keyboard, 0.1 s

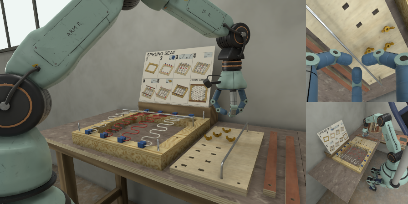R 251 170 621, 0 100 2, 21 -2 98, 18, tips 0 -17 133, 15 9 132, -15 8 133. Base. Camera 283, -1 18 98, 100 4 0

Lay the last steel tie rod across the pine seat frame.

> d4 f14 s5 q1
